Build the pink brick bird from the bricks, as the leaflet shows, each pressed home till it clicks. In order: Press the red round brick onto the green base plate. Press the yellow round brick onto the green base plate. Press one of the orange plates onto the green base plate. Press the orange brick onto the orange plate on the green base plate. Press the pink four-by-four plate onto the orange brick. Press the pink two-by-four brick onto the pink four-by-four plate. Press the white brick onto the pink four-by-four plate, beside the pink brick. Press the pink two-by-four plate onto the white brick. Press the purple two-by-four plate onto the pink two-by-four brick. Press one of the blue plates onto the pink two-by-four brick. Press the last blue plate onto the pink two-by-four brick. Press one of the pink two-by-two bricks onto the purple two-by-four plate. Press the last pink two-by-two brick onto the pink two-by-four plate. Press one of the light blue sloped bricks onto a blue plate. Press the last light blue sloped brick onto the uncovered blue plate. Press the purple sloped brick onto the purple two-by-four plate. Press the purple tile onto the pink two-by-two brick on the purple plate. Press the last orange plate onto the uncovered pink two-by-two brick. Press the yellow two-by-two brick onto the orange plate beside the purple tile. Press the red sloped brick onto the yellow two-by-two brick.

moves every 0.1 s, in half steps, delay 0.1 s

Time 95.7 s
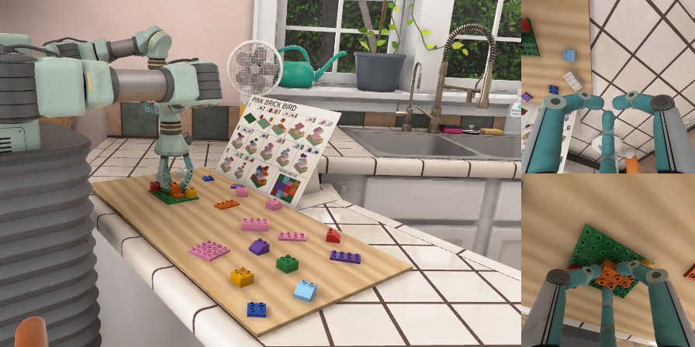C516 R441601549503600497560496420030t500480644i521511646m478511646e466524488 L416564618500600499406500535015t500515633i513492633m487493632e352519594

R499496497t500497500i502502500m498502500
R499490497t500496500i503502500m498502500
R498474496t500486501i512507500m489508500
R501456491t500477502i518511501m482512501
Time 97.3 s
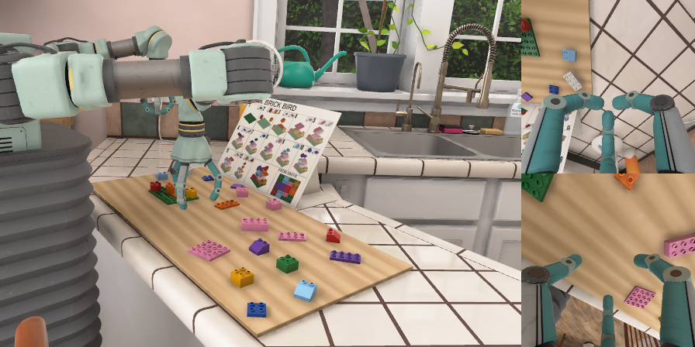C516 R465591491501600500574499432085t500449646i544525647m456525647e492513429 L417563618500600499406500535015t500515633i513492633m487493632e352519594

R559516344499486502500
R556522358500488500500
R540526391500490500500
R526526427
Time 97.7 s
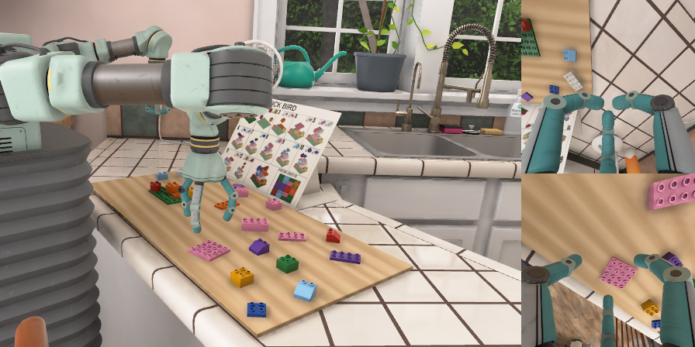C516 R474595467500600500578500438085t500449646i544525647m456525647e489516401 L417563617500600500406500535015t500515633i513492633m487493632e352519594

R513518463
hold
hold
R498498499500500500500
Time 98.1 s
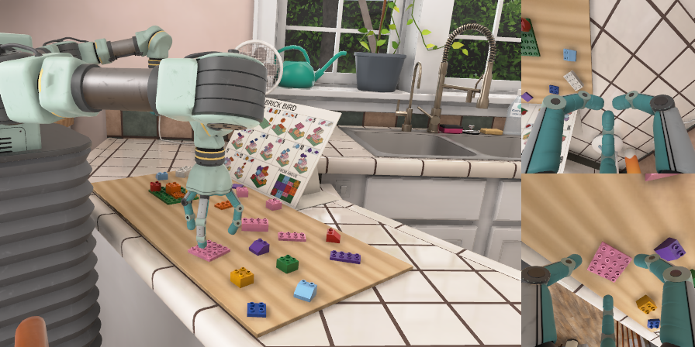C516 R476597463500600500579500439085t500449646i544525647m456525647e488517396 L417563618500600500406500535015t500515633i513492633m487493632e352519594

hold
hold
hold
hold
hold
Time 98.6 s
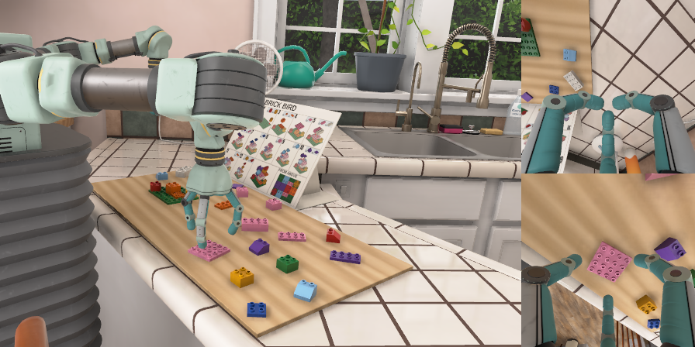C516 R476597463500600500579500439085t500449646i544525647m456525647e488517396 L417563617500600500406500535015t500515633i513492633m487493632e352519594

hold
hold
R497498501
hold
hold
R497498501
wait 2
R497506501
R497516501
